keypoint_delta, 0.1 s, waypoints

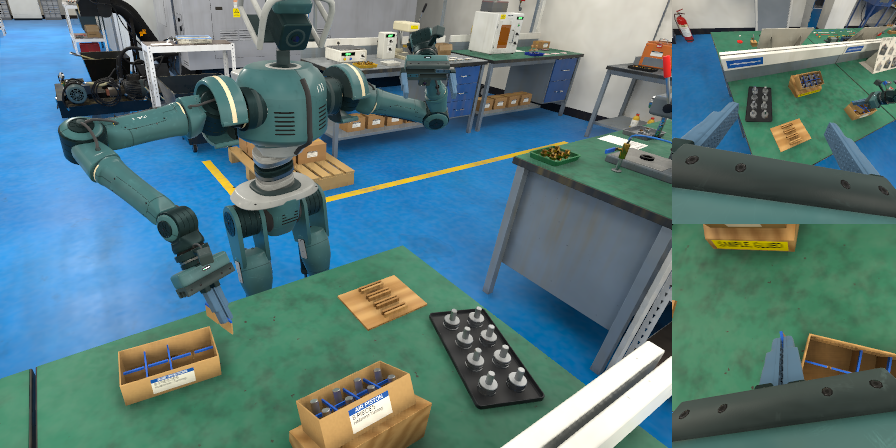R -202 603 641, 45 82 -35, -62 0 -78, 2. L 249 239 1083, 0 48 -88, -100 4 2, 110. Base. Camera 726, 2 51 86, 100 -4 0

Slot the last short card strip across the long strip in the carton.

R457510473485500479487500489 L500500500 B500500500
